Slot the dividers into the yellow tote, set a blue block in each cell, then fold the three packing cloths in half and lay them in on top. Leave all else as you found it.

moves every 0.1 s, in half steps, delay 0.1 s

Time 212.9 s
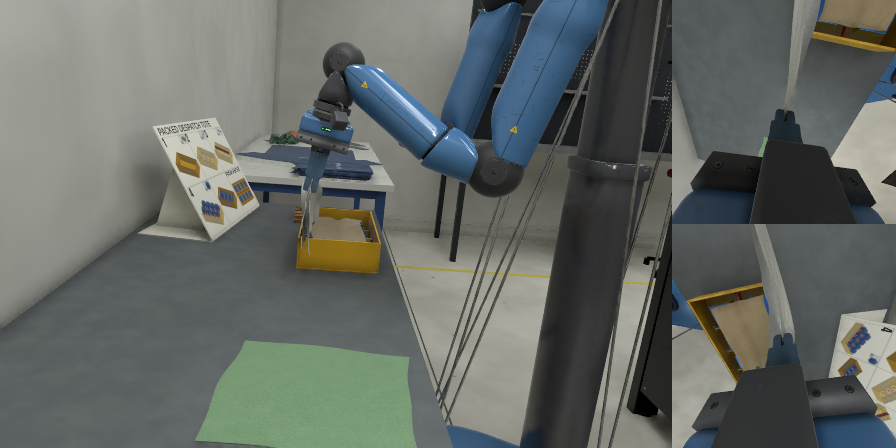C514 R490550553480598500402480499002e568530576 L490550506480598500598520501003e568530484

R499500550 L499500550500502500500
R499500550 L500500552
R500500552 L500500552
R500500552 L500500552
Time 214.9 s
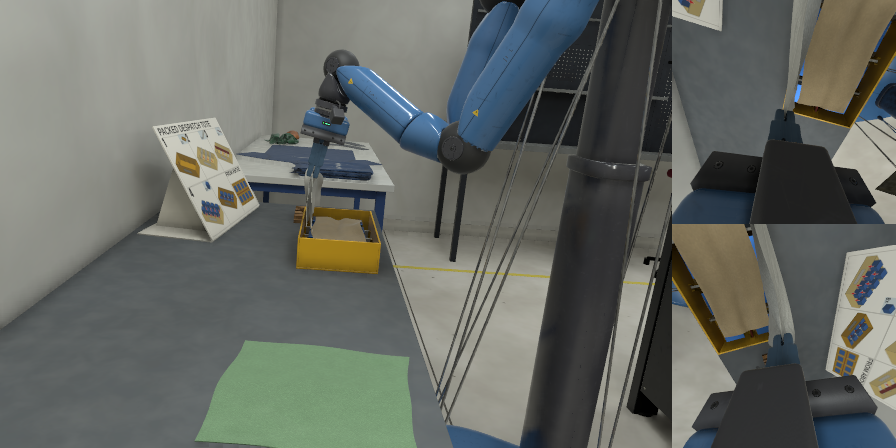C514 R490551593480598500402480499002e571531586 L490550547480598500598520500003e559524501

R500498500
hold
R500496500
hold
hold
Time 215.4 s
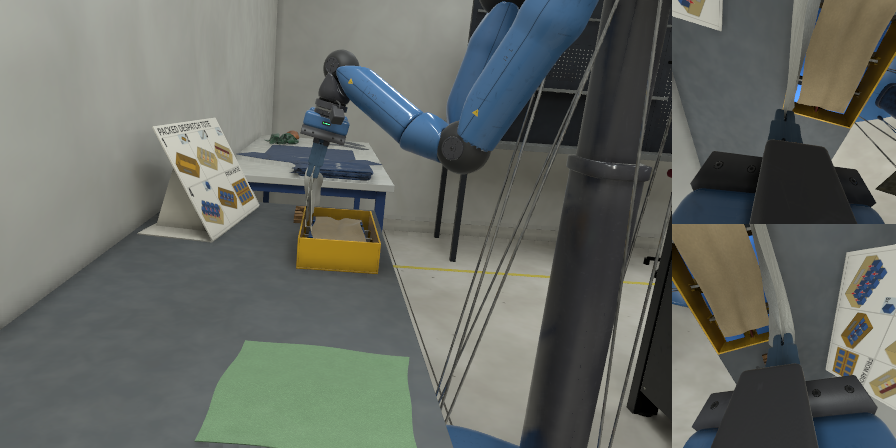C514 R489550593480598500402480499002e571531586 L490550547480598500598520500003e559524501

hold
R502502501 L500502500
R502506501 L502506501
R503512500 L503512500
R503516500498500499500 L503516500
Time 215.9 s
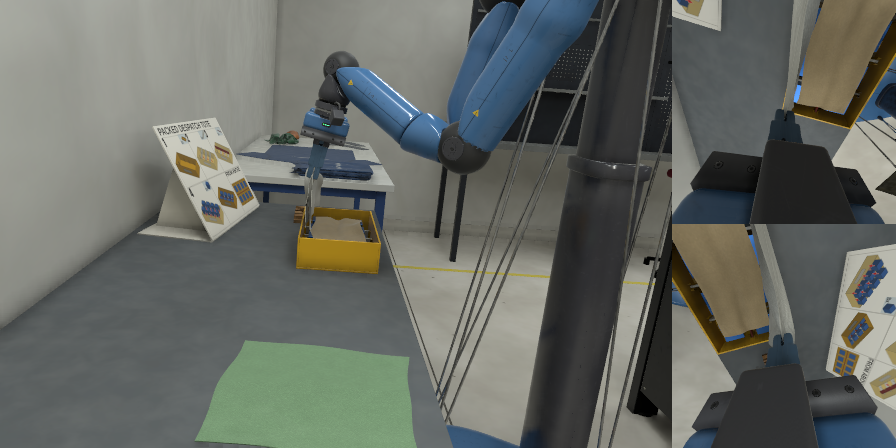C514 R490552594480598500402480499002e572531586 L490552547480598500598520500003e559524501

R503520500 L504520501
R506522499 L506520502500500503500
R510520500500500503500 L509520501
R513518499 L513518499500500503500
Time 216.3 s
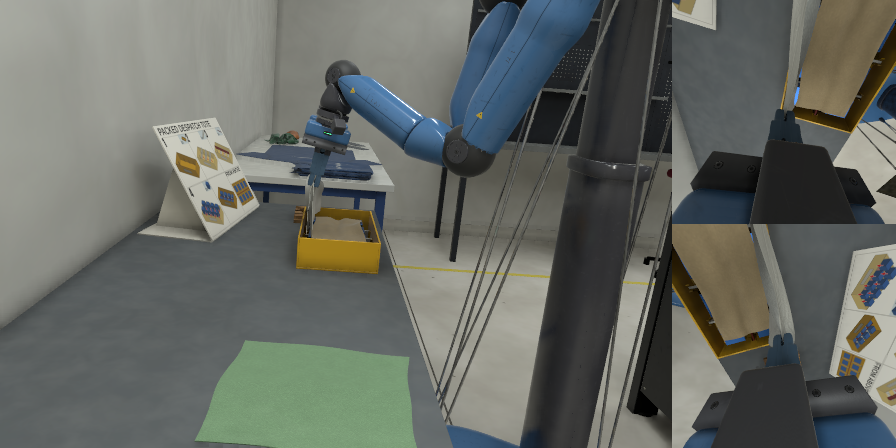C514 R491556593480598500402480499002e575532586 L491556547479598500598521501003e562526499

R516516499499500504500 L517516500499500504500
R519514501501500506500 L517514500501500506500
R519514501501500506500 L518514498501500506500
R517514500499500504500 L517514500501500506500
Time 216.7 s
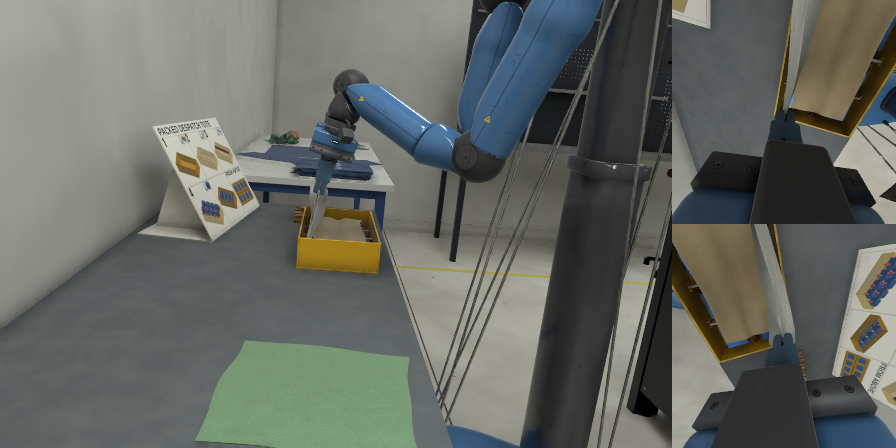C514 R495560593476597500403476499002e582533585 L495560547475597500597525501003e567528497

R517514500499500504500 L519516501499500504500
R517516500501500506500 L517516500499500504500
R520516499501500506500 L517516500499500504500
R518516498499500504500 L519514501501500506500
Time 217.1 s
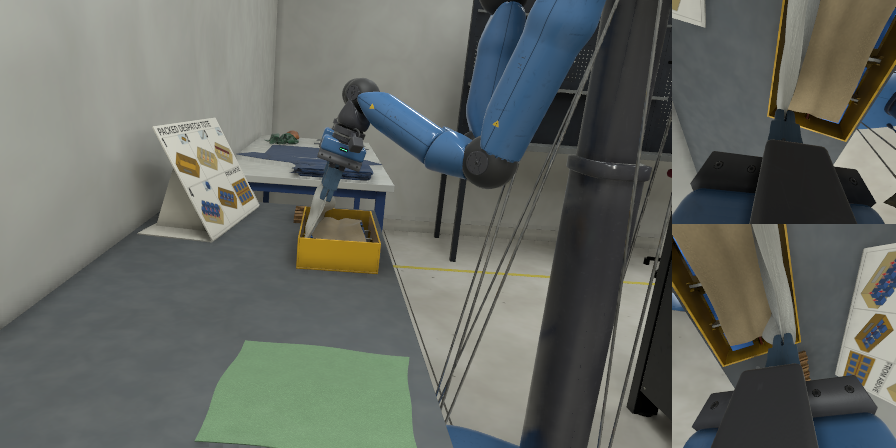C514 R498563593473596500404473499002e589533584 L498563547472596500596528501003e571529494

R517516500499500504500 L519514501501500506500
R517516500499500504500 L518516498499500504500
R517514500501500506500 L517516500499500504500
R517514500501500506500 L517516500499500504500
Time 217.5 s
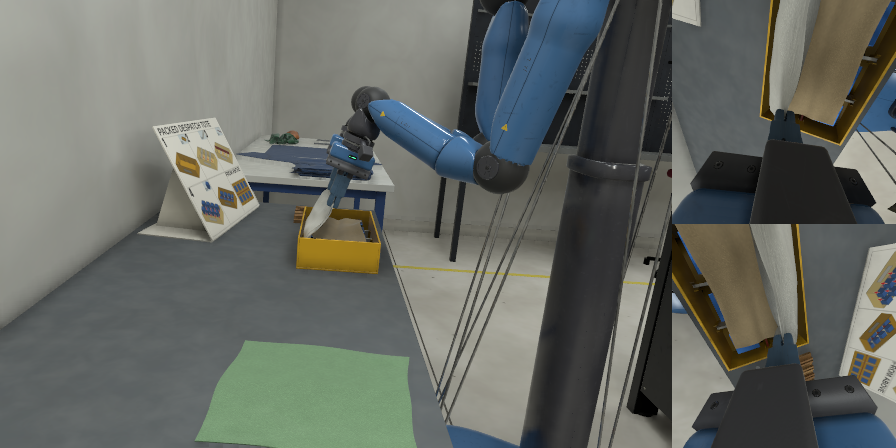C514 R502567593470595500405470499002e596533583 L502567547469595500595531501003e575531492

R519516501499500504500 L517514500501500506500
R519516501499502504500 L517514500501500506500
R520514499499502504500 L519516501
R518514498499500504500 L518516498500500503500
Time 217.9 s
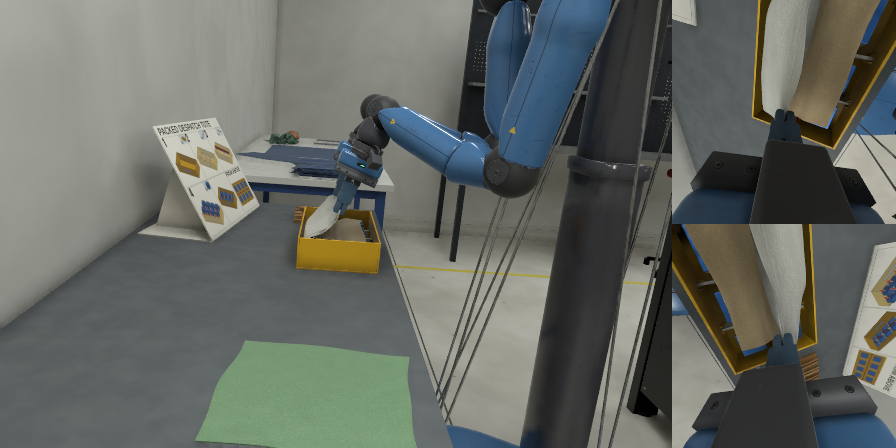C514 R507571593466594499406466500002e603532582 L507571547465594500594535501003e579532489

R517514500501500506500 L518516498499500504500
R519514501 L519514501499500504500
R520514499500500503500 L519514501500500503500
R518516498499500504500 L517514500500500503500
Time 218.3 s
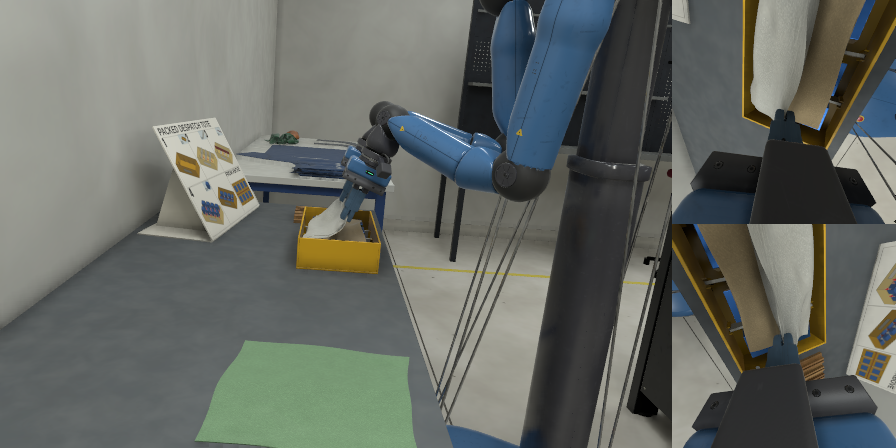C514 R511574593463593500407463500002e610531581 L511574547463593500593537501003e582532486

R517516500499500504500 L517516500499500504500
R519514501499500504500 L520516499499500504500
R519516501 L519514501500500503500
R517516500500500503500 L517516500500500503500
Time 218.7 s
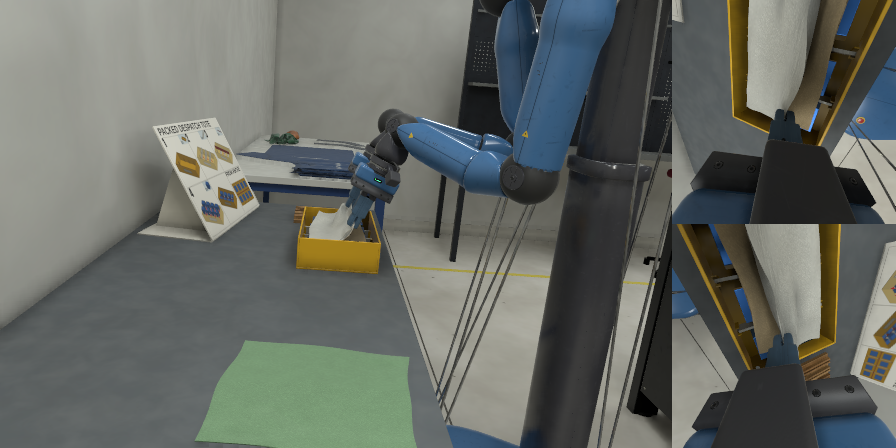C514 R514577594461592499408461500002e616530580 L514577547460592500592540501003e585533483

R516518499501500506500 L516518499499500504500
R514518500501500506500 L513518499501500506500
R513516499499500504500 L512516501
R510514500499500504500 L510514500500500503500
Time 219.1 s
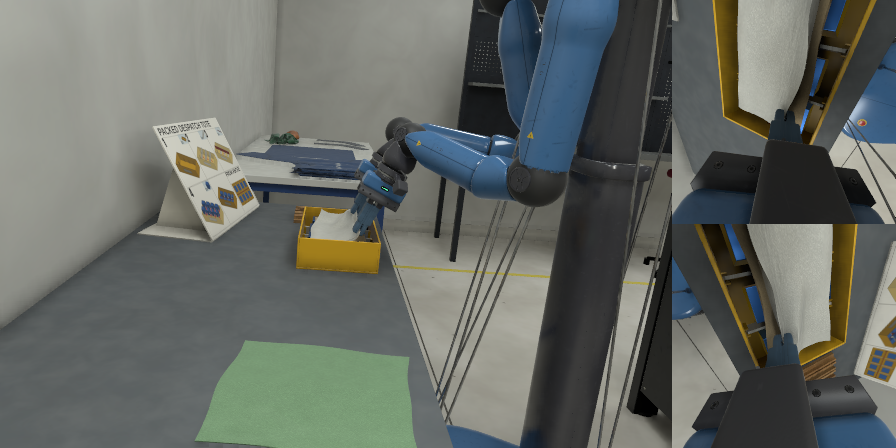C514 R517581593458591499409458500002e621528578 L517581547458591500591542501003e587533481

R507510500 L507510500499500504500
R504506501 L504506501
hold
hold
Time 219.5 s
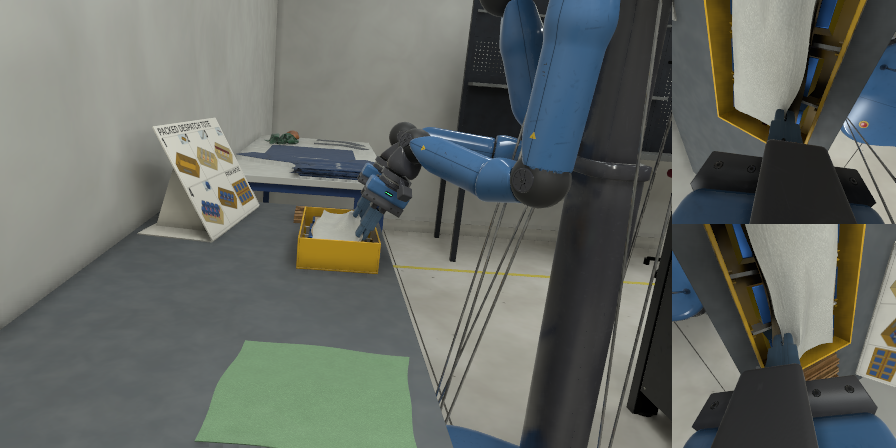C514 R519583593457590499410457500002e622527578 L518583547456590500590544501003e588533480

L500500500
hold
R500500500500500500512 L500500500500500500512
hold
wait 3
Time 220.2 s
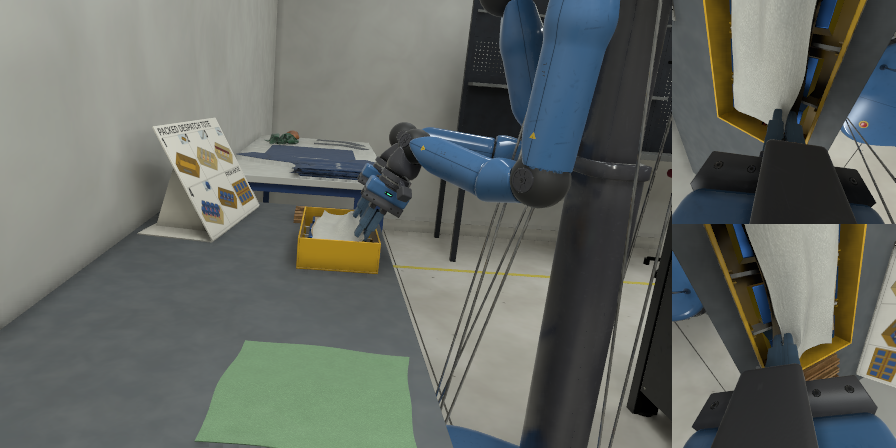C514 R519583594457590499410457500013e622527578 L518583547456590500590544501015e588533480

hold
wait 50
R503500500 L503498500
R506498499502500501500 L506498499
R508496499 L508498499
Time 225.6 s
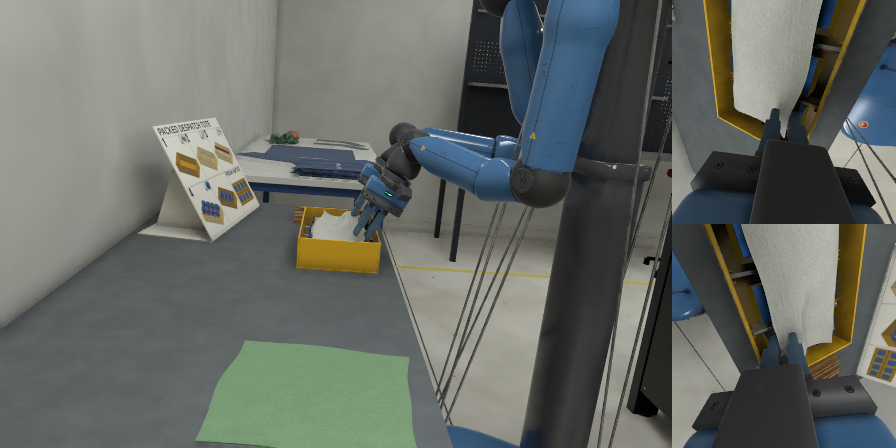C514 R519583593457590500410457500014e623527578 L519582547456590500590544501015e588533480

R510496500 L513496499498500499500
R512490501500498500500 L513490499500500497500
R510484500 L510486500500500497500
R507484500500500497500 L508484499500500497500
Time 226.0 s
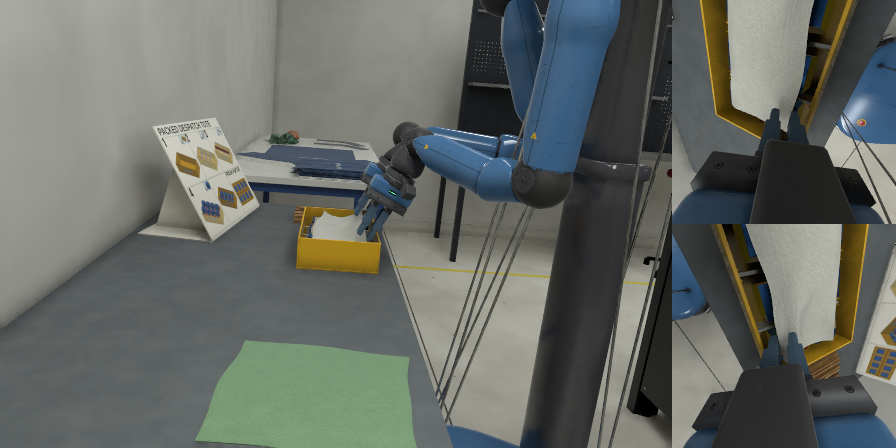C514 R521581593457590500410457499014e625526577 L521581547457590500590543501015e588533479

R504482501 L507482500500500497500
R504482501500500497500 L504482501500500497500
R506482499501500496500 L504482501501500496500
R503480500501500496500 L503480500501500496500
